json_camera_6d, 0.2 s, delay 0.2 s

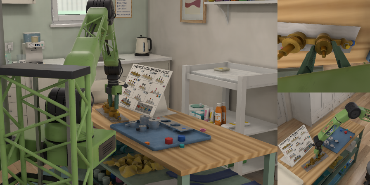R -149 91 2416, 0 98 20, 64 15 -76, 47. Base. Camera 628, 0 -98 -20
{"arm": {"position": [-0.149, 0.091, 2.416], "rotation": [0.772, -0.133, 0.621, 0.636, 0.154, -0.756], "gripper": 0.047}, "base": [0.000, 0.000, 0.000]}

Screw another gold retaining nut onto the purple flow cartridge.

{"arm": {"position": [-0.149, 0.092, 2.415], "rotation": [1.000, -0.005, 0.008, 0.008, 0.203, -0.979], "gripper": 0.037}, "base": [0.000, 0.000, 0.000]}
